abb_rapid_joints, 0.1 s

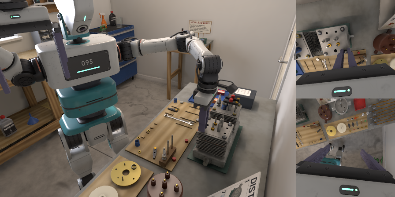R joints 151 28 -121 75 -41 107 -140, 420 -200 461, 0 0 -100, 0 -100 0, 128. L joints 104 41 -104 74 -79 88 -124, 557 289 164, 0 0 -100, 40 -91 0, 15. Torso joints 388. Base. Camera 953 -205 652, -73 46 -50, 55 83 -5
T_ROB_R: MoveAbsJ [151.4,27.6,-121.4,74.8,-40.5,107.3,-140.4], vmax, fine, tool0;
T_ROB_R: g_MoveTo 128.0;
T_ROB_L: MoveAbsJ [103.7,41.0,-103.5,74.2,-79.0,88.5,-124.4], vmax, fine, tool0;
T_ROB_L: g_MoveTo 15.1;
Set_torso [387.5];
Set_base [0.0,0.0,0.0];

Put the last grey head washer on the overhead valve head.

T_ROB_L: MoveAbsJ [103.3,41.1,-103.6,74.3,-79.2,88.0,-124.3], vmax, fine, tool0;
T_ROB_L: g_MoveTo 11.0;
